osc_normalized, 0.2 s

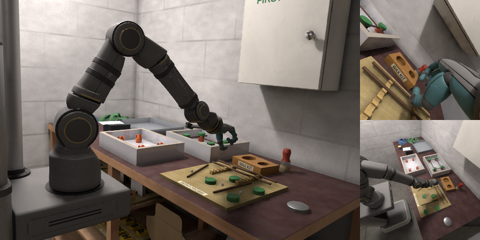R 587 -69 931, 37 -7 -93, 93 -1 37, 9, tips 14 24 91, 15 55 92, 5 36 62. Camera -231 -779 1199, 63 76 -17, 78 -63 6

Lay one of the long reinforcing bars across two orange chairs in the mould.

[0.081, -0.088, -0.161, 0.000, 0.000, 0.000, 0.78, 0.000, 0.000, 0.000, 0.000, 0.000, 0.000, 0.000, 0.000, 0.000]
